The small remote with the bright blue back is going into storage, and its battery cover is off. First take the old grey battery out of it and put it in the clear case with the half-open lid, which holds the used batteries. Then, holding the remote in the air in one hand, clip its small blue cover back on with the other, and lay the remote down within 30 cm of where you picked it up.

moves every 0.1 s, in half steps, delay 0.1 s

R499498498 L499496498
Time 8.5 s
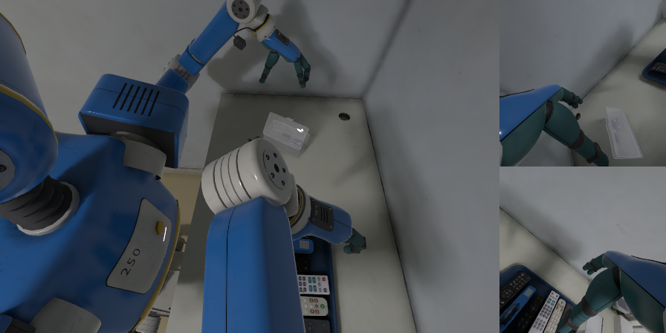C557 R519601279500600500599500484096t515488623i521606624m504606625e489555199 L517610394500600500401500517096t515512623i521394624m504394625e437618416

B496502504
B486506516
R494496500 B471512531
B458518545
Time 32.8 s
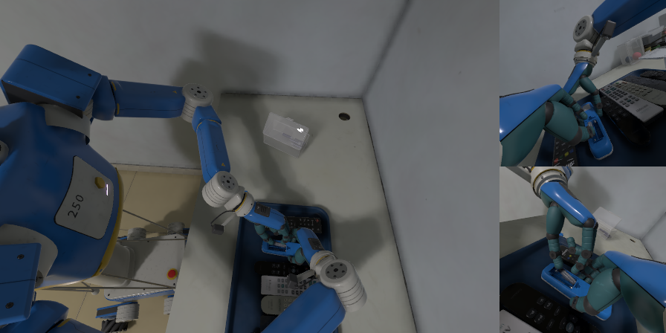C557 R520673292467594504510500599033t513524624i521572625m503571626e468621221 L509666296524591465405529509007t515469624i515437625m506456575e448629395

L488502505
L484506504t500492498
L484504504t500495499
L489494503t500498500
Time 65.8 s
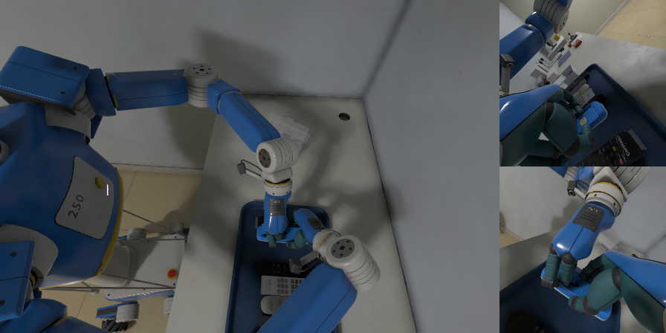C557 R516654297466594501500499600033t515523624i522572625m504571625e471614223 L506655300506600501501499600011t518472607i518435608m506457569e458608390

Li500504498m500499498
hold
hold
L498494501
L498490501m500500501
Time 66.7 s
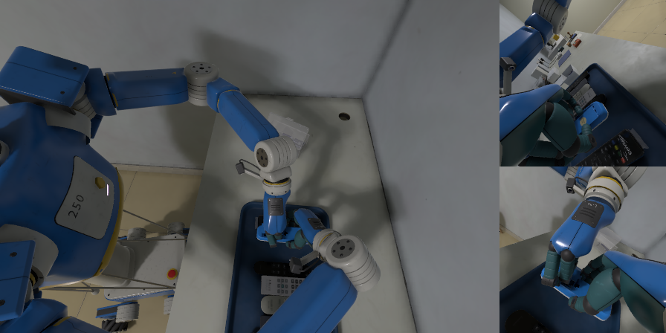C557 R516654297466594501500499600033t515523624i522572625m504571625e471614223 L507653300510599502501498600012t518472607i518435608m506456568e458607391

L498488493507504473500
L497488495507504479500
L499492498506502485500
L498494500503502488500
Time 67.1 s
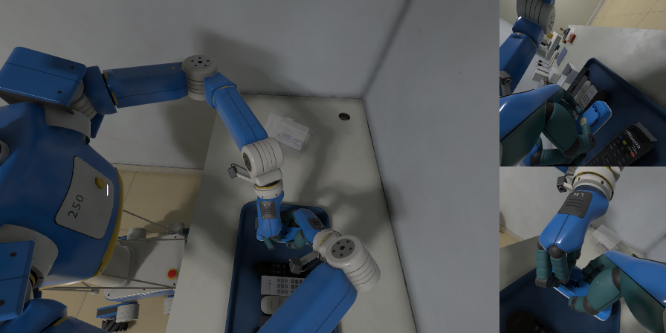C557 R516654297466594501500499600033t515523624i522572625m504571625e471614223 L507651299527596506503493600012t518472607i518435608m506456568e459603392

hold
L498496501
hold
hold
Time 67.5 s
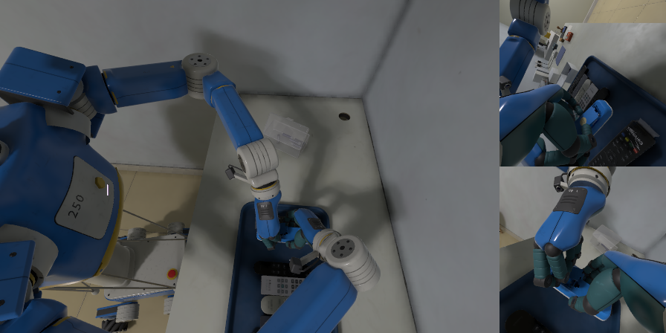C557 R516654297466594501500499600033t515523624i522572625m504571625e471614223 L508651299532595507503491600012t518472607i518435608m506456568e459602392

L498500500502504500500
L498502500503508503500
L496504501
L496504501
L493504502
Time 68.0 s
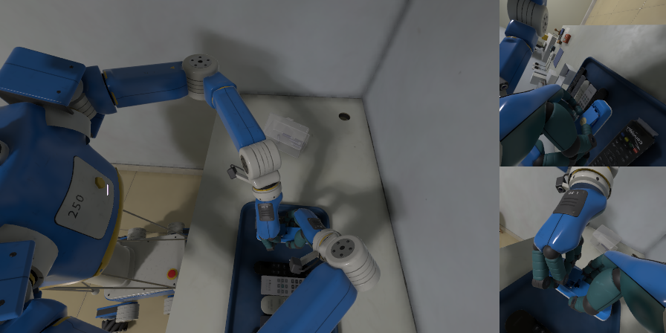C557 R516654297466594501500499600033t515523624i522572625m504571625e471614223 L508652299531595507507490599012t518472607i518435608m506456568e459603391

hold
L493500502
hold
L496498501
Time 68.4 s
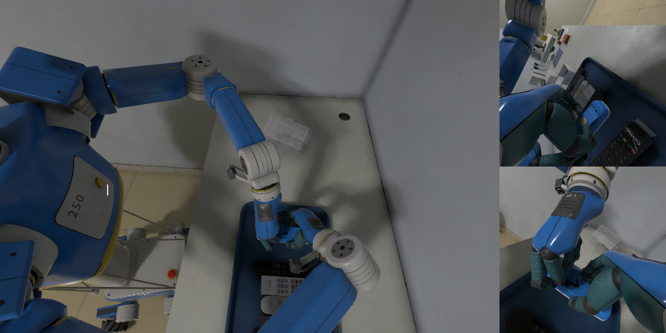C557 R516654297466594501500499600033t515523624i522572625m504571625e471614223 L507652299531595507507490599012t518472607i518435608m506456568e459603392

hold
hold
L498498500
hold
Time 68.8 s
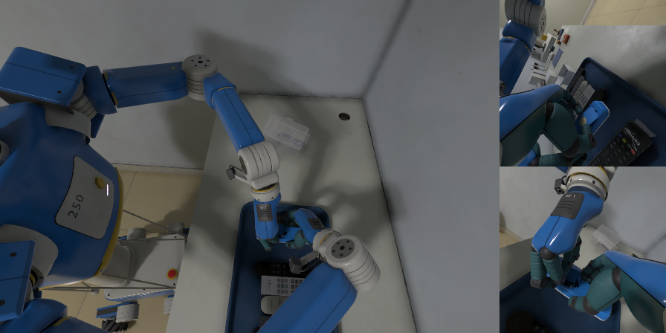C557 R516654297466594501500499600033t515523624i522572625m504571625e471614223 L507653299530595507507490599012t517472607i518435608m506456568e459603392

L499498498
L499498498
L499498498
L499498498
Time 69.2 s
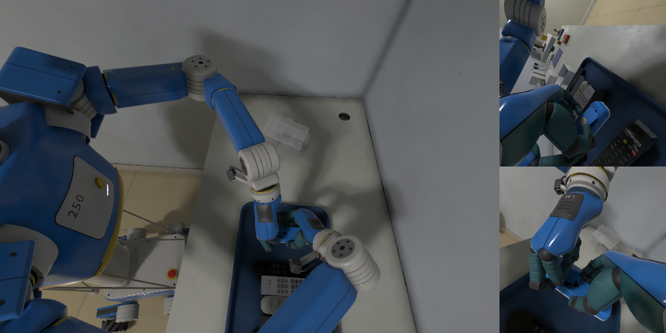C557 R516654297466594501500499600033t515523624i522572625m504571625e471614223 L507653298530595507507490599012t517472607i518435608m506456568e459603391

hold
L497498497
L496498499496502499500
L498498501490504500500
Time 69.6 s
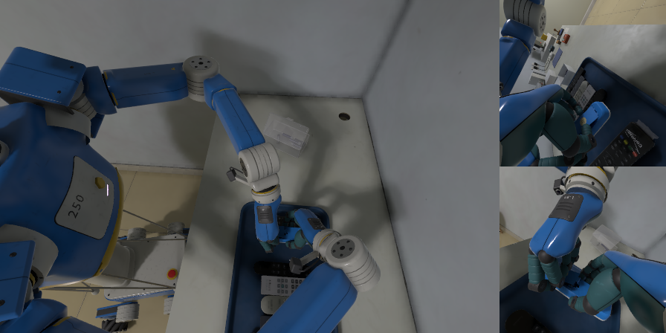C557 R516654297466594501500499600033t515523624i522572625m504571625e471614223 L507653298531595507507490599012t517472607i518435608m506456568e459603391

Rt502526492i499485496 L499498506485506502500
Rt502524493i499486497m501490497 L499498506487504503500
L497498505493502504500
L494498500
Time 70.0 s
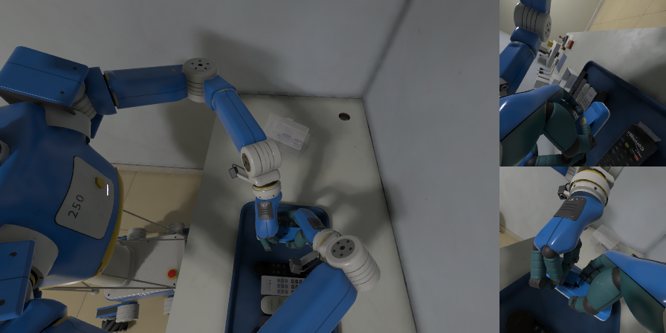C557 R516654297466594501500499600033t515523624i521572625m504571625e471614223 L507653298529596499510498599012t517472607i518435608m506456568e458606393

L494498500501500504500
L494498500
L496498501501500502500
hold
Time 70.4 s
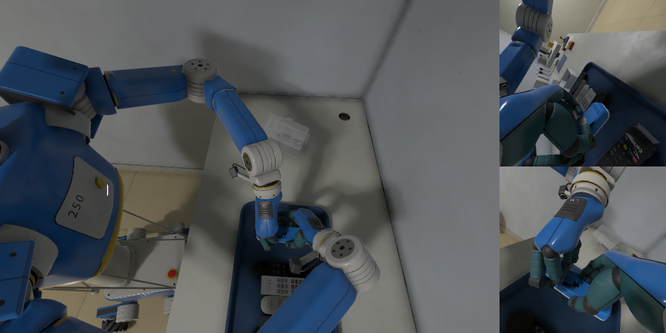C557 R516654297466594501500499600033t516523624i521572626m504571625e471614223 L506653298527596499510498599012t517472607i518435608m506456568e458607393

L496496501
Lt499495498i501505498
hold
L500498502500500506500t500494497i501506497m500500499
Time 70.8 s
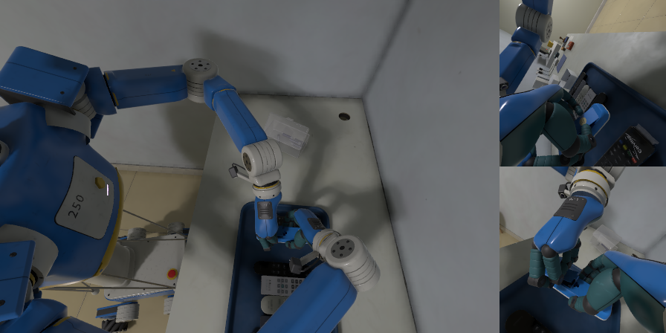C557 R516654297466594501500499600033t516523624i521572626m504571625e471614223 L506653298527596499510498599011t517472607i518435608m506456568e458607393

L502502500502500517500
L502502500503500521500t501496498i501504498
hold
hold
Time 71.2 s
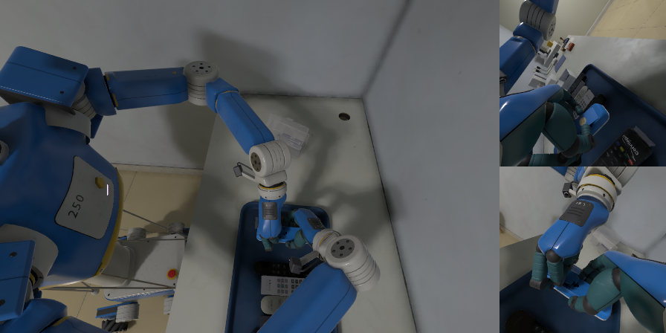C557 R516654297466594501500499600033t516523624i521572626m504571625e471614223 L506654298517599501510498599011t517472607i518435607m506456567e459607391

Lt500495498i501505498
hold
Lt500496498
Lt500499499i500502499
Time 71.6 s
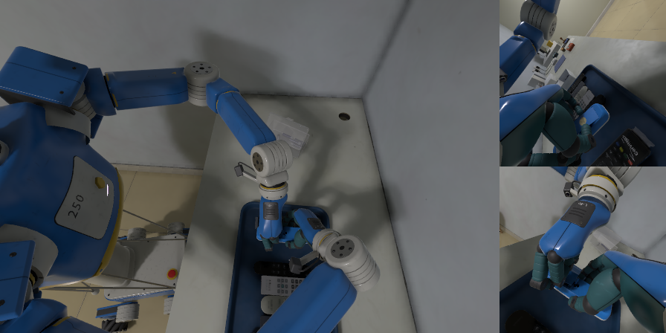C557 R516654297466594501500499600033t516523624i521572626m504571625e471614223 L506654298517599501510497599011t517472607i518435607m506456567e459607390

Lt500501500i500499500
Lt500504500i500497500
Lt500506500i500494500
Lt499509500i499490500m500501503
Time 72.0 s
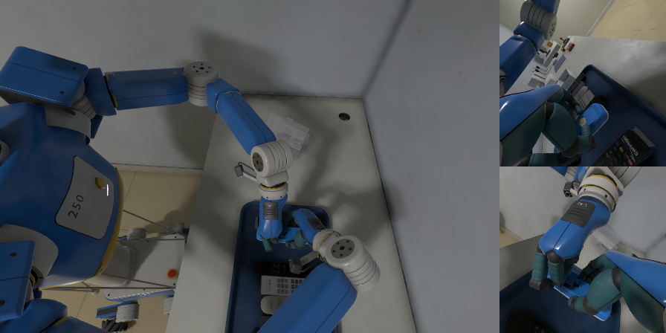C557 R516654297466594501500499600033t516523624i521572626m504571625e471614222 L506654298517599501510497599014t517474607i518434607m506456567e459607390

Lm500501505
Li499496500m500500505
Lt500501500m500500504
hold
